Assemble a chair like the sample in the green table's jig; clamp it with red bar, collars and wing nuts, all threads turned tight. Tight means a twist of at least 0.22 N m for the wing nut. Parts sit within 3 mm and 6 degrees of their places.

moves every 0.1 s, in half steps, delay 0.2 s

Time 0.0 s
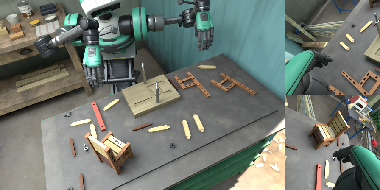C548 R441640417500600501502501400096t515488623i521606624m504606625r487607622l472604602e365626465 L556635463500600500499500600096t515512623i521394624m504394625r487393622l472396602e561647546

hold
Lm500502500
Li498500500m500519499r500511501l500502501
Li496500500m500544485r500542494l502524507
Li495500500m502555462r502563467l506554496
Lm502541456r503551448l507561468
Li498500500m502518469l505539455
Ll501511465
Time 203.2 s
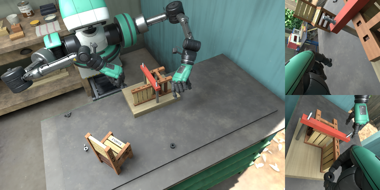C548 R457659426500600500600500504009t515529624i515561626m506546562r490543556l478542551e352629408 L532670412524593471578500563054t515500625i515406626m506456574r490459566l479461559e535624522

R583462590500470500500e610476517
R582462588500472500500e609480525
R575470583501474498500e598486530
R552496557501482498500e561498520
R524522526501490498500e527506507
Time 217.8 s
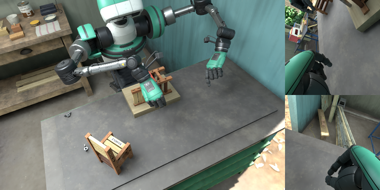C548 R508662391533594511530500405000t515540624i516554626m507543574r490540566l479539560e401636424 L574670430524593471578500563054t515500625i515406626m506456574r490459566l479461559e576624540

Rt501510496i502489496m500500497r500500497l501500497
Rt501506499i501496499m500500497
Rt501507499m500500497r500500497l500500497
Rt500506499m500500497
R496492500499498502500t500501499i500499499m500500499r500501499l500500499
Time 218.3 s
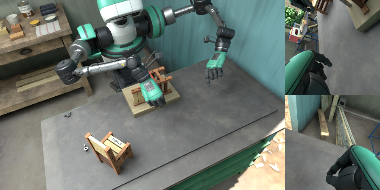C548 R508662391533594511530500405000t515541624i517551626m507543572r490540563l479539557e401636424 L574670430524593471578500563054t515500625i515406626m506456574r490459566l479461559e576624540

R490482498496492505500t500490500i499510501m500500502r500500502l500500502
R474482495491482511500t500480499i498518500m499500505r499501504l500500502
R456496491484470517500t500480500i498523501r499500504
R438506486478458525500t500486499i499519499r500500502l500500502
R426512485474450530500t500494500i499508499m500500501r500500501
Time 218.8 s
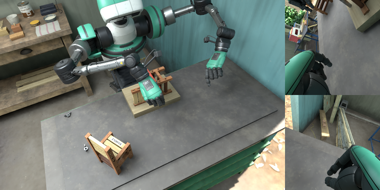C548 R505660390529595510536499407003t515533625i516559627m506543572r490540563l479539557e400635424 L574670430524593471578500563054t515500625i515406626m506456574r490459566l479461559e576624540

R422512483473446532500r500500501
R421514485473446532500i500499499l500500501
R421516485471446531500e443502516
R419522486469444530500t500501500e436506520
R416534487465444524500e424516528
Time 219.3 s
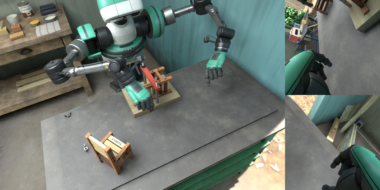C548 R487663386504600495572494431025t515519625i515574626m506543574r490540566l478539559e386636426 L574670430524593471578500563054t515500625i515406626m506456574r490459566l479461559e576624540

R416550487463446519500
R413560488460446511500
R413566488460446506500
R412570487458446506500
R412570485458444506500
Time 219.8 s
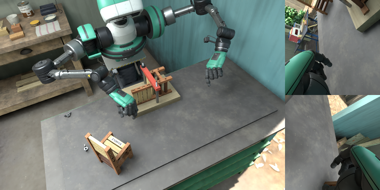C548 R466673381495593464597495475024t515520625i515574625m506543574r490540566l478539559e366641434 L574670430524593471578500563054t515500625i515406626m506456574r490459566l479461559e576624540

R419566486461448504500
R428560485465454504500
R446546489474466504500
R462532492481476503500
R480516496490486502500
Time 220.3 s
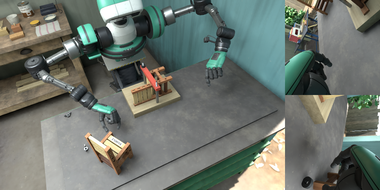C548 R445689377517576437598497522024t515520625i515574625m506543574r490540566l478539559e348647451 L574670431524593471578500563054t515500625i515406626m506456574r490459566l479461559e576624540

hold
hold
R500500500500500500500
hold
hold
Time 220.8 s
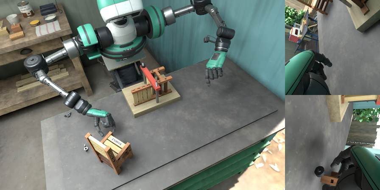C548 R441693376523571433594500533024t515520625i515574625m506543574r490540566l478539559e346648454 L574670430524593471578500563054t515500625i515406626m506456574r490459566l479461559e576624540

R503508503
R504518506
R504524506
R503524503t500503500i500498500
R502522501t500505500i500496500
R500518500t500505500i500496500
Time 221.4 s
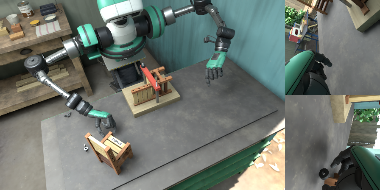C548 R441697376523571433594500533024t515520625i515574625m506543574r490540566l478539559e346648453 L574670430524593471578500563054t515500625i515406626m506456574r490459566l479461559e576624540

R500510500t500505500i500496500
Rt500505500i500496500
Rt500505500i500496500
Rt500505500i500496500
Rt500504500i500495500
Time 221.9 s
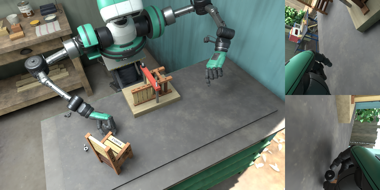C548 R441700376523571433594500533015t515527625i515570625m506543574r490540566l478539559e346649453 L574670430524593471578500563054t515500625i515406626m506456574r490459566l479461559e576624540

Rt500504500i500495500
Rt500501500i500499500
R501496503t500505498i500495498m500500499r500500499
R507480505504500502500t501510497i501490497m500500497r500500497l501501498
R516458509512502503500t501513496i501487496
R539436522525504507500m500500497r500500497l501501497
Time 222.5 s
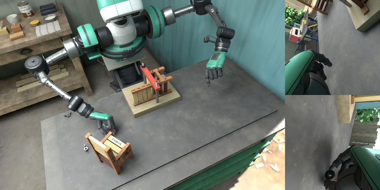C548 R441700377523571433594500533008t515531625i515565626m506543574r490540566l478539559e346649453 L574670430524593471578500563054t515500625i515406626m506456574r490459566l479461559e576624540

R561420536541506512500t501513496i502488497m500500497r500500497e539482452
R575408544551506514500m500500497l501500498
R578404546556508516500m500500497r500500497l500500498
R580406546558508517500
R582406547556508516500m500500497r500501497l500500498
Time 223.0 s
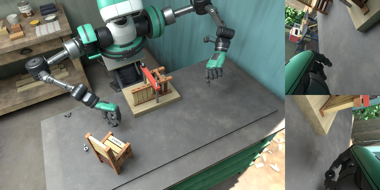C548 R452684384516587453595499530007t515532624i515564625m506543569r490540562l479540556e353646444 L574670431524593471577500563054t515500625i515406626m506456574r490459566l479461559e576624540

R584414548559506515500e606456444
R587424552563508515500m500500497r500501497l500501498
R590438553566508514500
R594450555569508513500
R594460555569508511500m500501498r500501499l500501499
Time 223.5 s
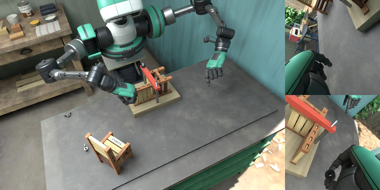C548 R472662398500600502597500523007t515532624i515564625m506544565r490541558l479540553e379636428 L574669430524593471577500563054t515500625i515406626m506456574r490459566l479461559e576624540

R594464555567508512500e609498491
R585470551561508510500e598502495
R573476543553508508500e581508501
R547504527537506505500
R522524514516502503500
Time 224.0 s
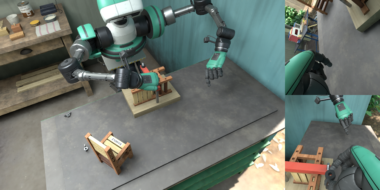C548 R495650414491582557599500516007t515532624i515564625m506545563r490542556l478542551e408634424 L574670430524593471577500563054t515500625i515406626m506456574r490459566l479461559e576624540

R505526504
R499510502500500500500
R498502499
hold
hold
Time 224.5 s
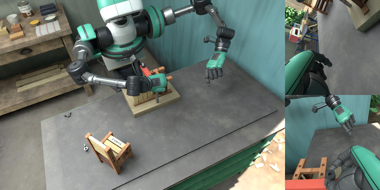C548 R502653418490571570599500514007t515532624i515564625m506545563r490542556l478542551e414638424 L574670430524593471578500563054t515500625i515406626m506456574r490459566l479461559e576624540

R499498497499500497500
R497496497500500496500
hold
hold
hold
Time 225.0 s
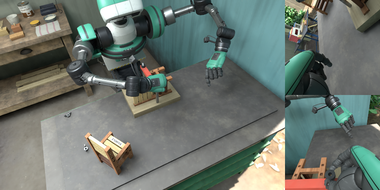C548 R501653418492571570599498513007t515532624i515564625m506545563r490542556l478542551e414638424 L574670430524593471577500563054t515500625i515406626m506456574r490459566l479461559e576624540

R500500500
R498500499499500497500
R498502499
hold
R499506502
R501508503
R500512500
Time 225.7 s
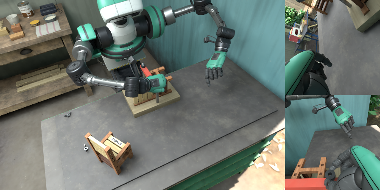C548 R501653417493571570599497513007t515532624i515564625m506545563r490542556l478542551e413639424 L574670430524593471578500563054t515500625i515406626m506456574r490459566l479461559e576624540

R500512500
R500512500
R499510502
R499510502
R500510500
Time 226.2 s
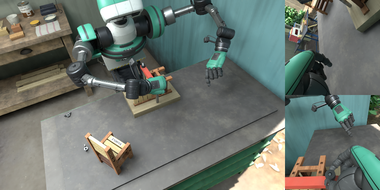C548 R501656417493571570599497513007t515533624i515565626m506545563r490542556l478542551e413640424 L574670431524593471577500563054t515500625i515406626m506456574r490459566l479461559e576624540

R500512500
R500512500
R500512500
R500510500
R500508500
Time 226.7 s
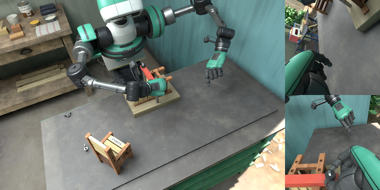C548 R501659417492571570599497514007t515533624i515565626m506545563r490542556l478542551e412642423 L574670430524593471578500563054t515500625i515406626m506456574r490459566l479461559e576624540

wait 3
Rt500506498i501493498
Rt501500500i500499500
Rt500499500i500501500
Rt500499500i500502500
Rt500498500i500502500
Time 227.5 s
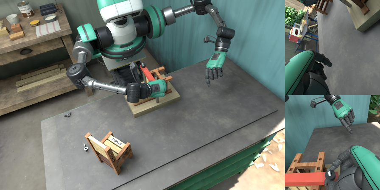C548 R502661417493571570599497513008t515532624i515565626m506545563r490542556l478542551e412643423 L574670430524593471578500563054t515500625i515406626m506456574r490459566l479461559e576624540

Rt500497500i500503500
Rt500493500i500505500m500499504r500500503l501498502
Ri500503500m500498507r500499504l500499503
Rm500498507r500497505l501498506
Rm500500506r500499505
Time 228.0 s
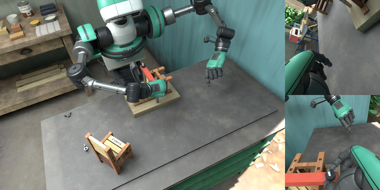C548 R502661417493571570599497513014t515527624i515569626m506544563r490542557l478541552e412643423 L574670430524593471578500563054t515500625i515406626m506456574r490459566l479461559e576624540

Rm500501505r500500504l500500503
Rm500500502r500501503l500500502
R499488502m500501502r500500502l500500502
R499468502r500500502e502480501
R485446500498502499500e487470501
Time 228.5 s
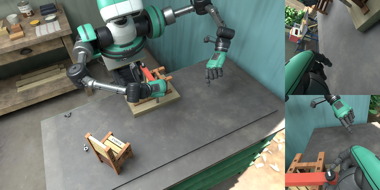C548 R502661417493571570599497513019t515523624i515571626m506543573r490540564l478540558e412643423 L574670430524593471578500563054t515500625i515406626m506456574r490459566l479461559e576624540

R459436499494506499500e454466499
R426454498487512501500
R396496498482516501500
R379528497479518502500
R375542495478518501500e355512536
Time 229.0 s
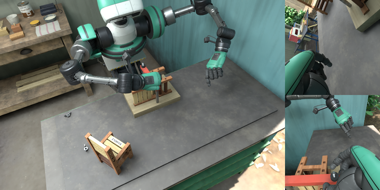C548 R494650417495575566600498509019t515523624i515571626m506544574r490541566l479539559e404637423 L574670431524593471578500563054t515500625i515406626m506456574r490459566l479461559e577624540

R377542496477518503500
R376544498477518503500
R376544498479518504500
R377542496479518504500
R377542496479518504500
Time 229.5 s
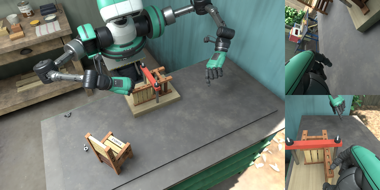C548 R464660415504586551600499493019t515523624i515571626m506544574r490541566l479539559e368640433 L574670430524593471578500563054t515500625i515406626m506456574r490459566l479461559e576624540

R376544498478518505500
R376544498479518508500
R379542497479518508500
R379542497479518508500
R379544497480518511500e456506605
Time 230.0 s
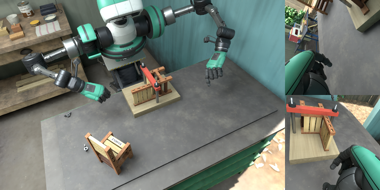C548 R436670414509594534598499478019t515523624i515571626m506544574r490541566l479539559e343643457 L574670430524593471578500563054t515500625i515406626m506456574r490459566l479461559e576624540

R378544498480518511500e467510604
R379544497481518509500
R381542497481518509500
R383542496480518511500
R400536497483514510500
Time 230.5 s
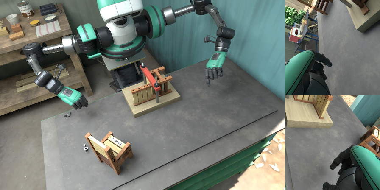C548 R402683412506599513592500461019t515523624i515571626m506544574r490541566l479539559e333645484 L574669430524593471578500563054t515500625i515406626m506456574r490459566l479461559e576624540

R426526498488510508500
R456516500494506504500
hold
hold
hold
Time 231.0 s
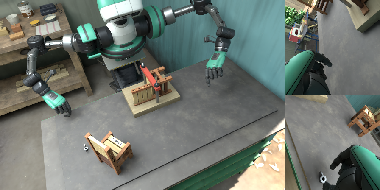C548 R380691411501600500587500451019t515523624i515571626m506544574r490541566l479539559e332644500 L574670431524593471578500563054t515500625i515406626m506456574r490459566l479461559e576624540

hold
R500500500 L500500500
L500502500
R500502500e498494499 Le498490499
Re496484498 L500502500e498480499
R500500500e494472499 L500500500e496470498
Re495464498 Le496466498
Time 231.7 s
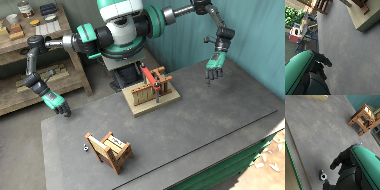C548 R379692411500600501587500451019t515523624i515571626m506544574r490541566l479539559e332644500 L574670430524593471578500563054t515500625i515406626m506456574r490459566l479461559e576623540

Re495460498 Le495464496
R501502498e493460495 Le495464496
Re493458495 L500502500e495462496
Re493456495 Le495462496
R499500502e495460496 L499500502e495466496
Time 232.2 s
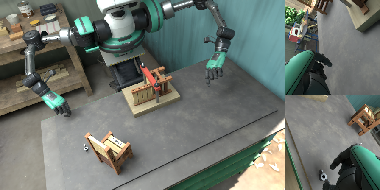C548 R379692411500600501587500450019t515523624i515571626m506544574r490541566l479539559e330636499 L574670430524593471578500563054t515500625i515406626m506456574r490459566l479461559e575615540

Re495464496 L499498502e495470496
Re497472497 Le497476497
R501496498e497476497 Le497480497
Re498486499
hold
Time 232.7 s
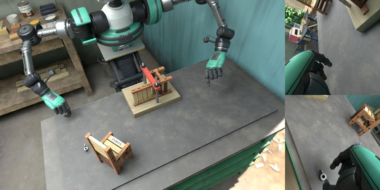C548 R379692411500600501587500450019t515523624i515571626m506544574r490541566l479539559e329626498 L574670431523593471578500563054t515500625i515406626m506456574r490459566l479461559e574606538

hold
R500496500498500499500
hold
hold
R502512501
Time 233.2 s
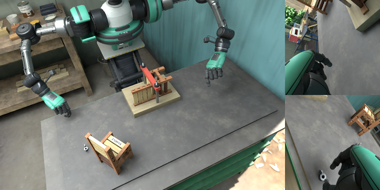C548 R379691411500600500587500450019t515523624i515571626m506544574r490541566l479539559e329624497 L574670430523593471578500563054t515500625i515406626m506456574r490459566l479461559e574605538

R504526500
R506534501 L500498500
R504530500t500502500i500496499
R502526501t500504500i500494499
R500522500t500504500i500495500
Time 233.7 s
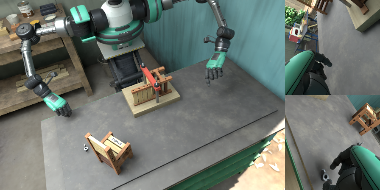C548 R380696411500600500587500450019t515523624i515571626m506544574r490541566l479539559e329624496 L574670430523593471577500563054t515500625i515406626m506456574r490459566l479461559e574605538

Rt500504500i500497500
R500504500t500504500i500497500
Ri500496500
Rt500504500i500496500
Rt500505500i500496500
